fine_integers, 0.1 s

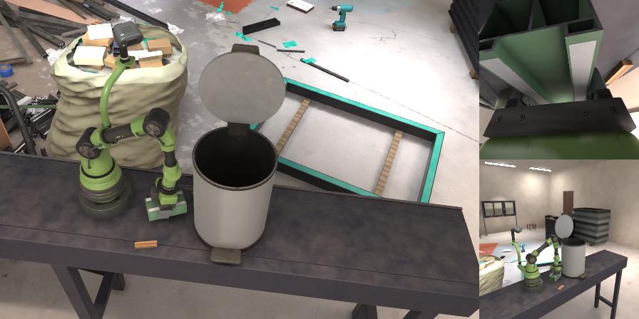R 210 -43 43, -23 -11 -97, 42 -91 0, 60. Camera 485 -876 1240, -2 68 -74, 99 10 7
21011,-4254,4273,29855,6559,-3886,5982

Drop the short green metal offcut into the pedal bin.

20774,-4209,7041,29854,6565,-3885,4971
